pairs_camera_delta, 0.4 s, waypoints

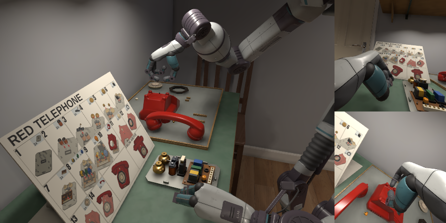R -23 -120 977, -5 90 44, -97 -14 18, 3, tips 24 41 133, 27 76 135, 9 54 92. L 44 203 596, -52 16 84, 80 44 41, 0, tips 29 -54 100, 26 -59 153, 8 -54 93. Base. Camera 503, 1 -90 -44

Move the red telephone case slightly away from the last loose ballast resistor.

R: position x=-17 y=+2 z=+58 rotation rx=+0.6 ry=+4.0 rz=+2.1 grip=-1 thumb thumb_x=+0 thumb_y=+0 thumb_z=+0 index index_x=+0 index_y=-1 index_z=+0 middle middle_x=+0 middle_y=+0 middle_z=+0 | L: position x=+0 y=+1 z=+0 rotation rx=-0.3 ry=+0.2 rz=+0.5 thumb thumb_x=+0 thumb_y=-2 thumb_z=+0 index index_x=-1 index_y=-2 index_z=+1 middle middle_x=+0 middle_y=+0 middle_z=+0 | base forward=+0 left=+0 turn_left=+0.0
